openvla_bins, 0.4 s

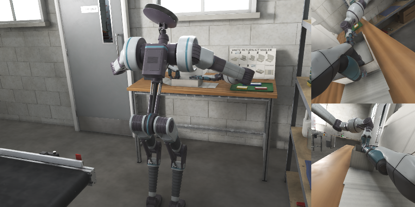R 399 -146 2550, -55 81 20, -72 -59 38, 36, tips 72 128 92, 38 178 119, 6 191 123. L 175 -215 2630, 9 95 30, -94 -2 34, 0, tips 21 -48 152, 29 -64 154, 7 -68 155. Base. Camera 1519, -5 -94 -33

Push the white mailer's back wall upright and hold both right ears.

126 131 126 126 128 130 75 128 128 128 128 128 128 128 127 130 128 128 128 128 128 128 0 128 128 128 128 128 128 128 128 128 128 128 128
